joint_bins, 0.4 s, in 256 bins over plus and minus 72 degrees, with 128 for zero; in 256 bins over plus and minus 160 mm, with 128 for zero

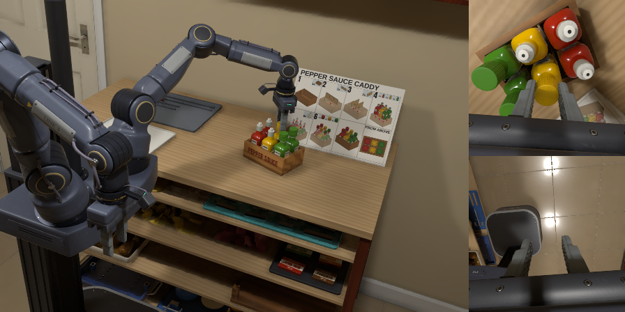R joints -49 1 -61 111 -20 66 -4, 350 -330 242, 0 0 -100, 0 -100 0, 40. L joints 68 44 52 65 -52 78 -163, 437 590 142, 0 0 -100, -60 80 0, 30. Torso joints 583. Base. Camera 857 -1023 962, -30 81 -50, 92 38 7

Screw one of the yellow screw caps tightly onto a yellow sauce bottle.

128 128 128 128 128 128 128 93 128 128 128 128 128 128 128 104 128 128 128 128
